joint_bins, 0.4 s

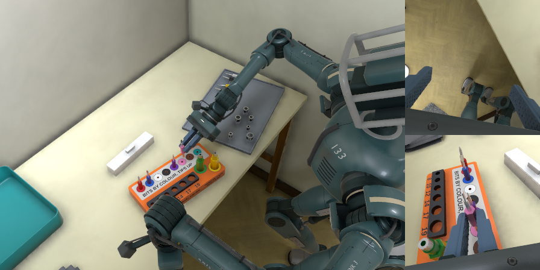R joints 88 52 -103 111 -125 24 34, 540 -97 103, 58 59 -56, 72 -70 0, 13. L joints 121 54 -108 83 107 -101 42, 490 352 251, 0 0 -100, 26 -97 0, 110. Torso joints 266. Base. Camera 384 666 1060, 8 -65 -76, -99 -13 1

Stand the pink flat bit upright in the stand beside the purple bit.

120 129 128 123 122 108 122 1 128 128 128 128 128 128 128 255 128 128 128 128
